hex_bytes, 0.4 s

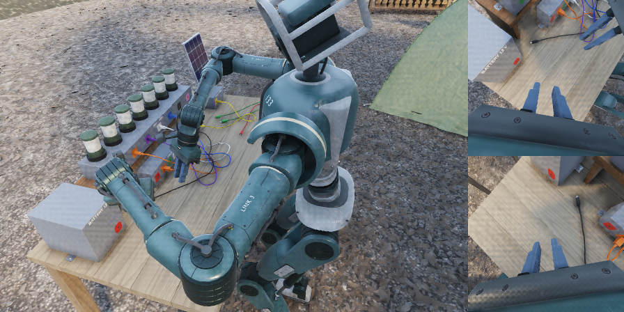R -208 648 749, -29 93 -24, -62 1 78, 22. L -282 591 579, -6 88 47, 99 1 12, 25. Base. Camera 813, -3 61 79, 100 5 0

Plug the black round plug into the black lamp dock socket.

800800800800800800CD9800800800800800800C57800891801
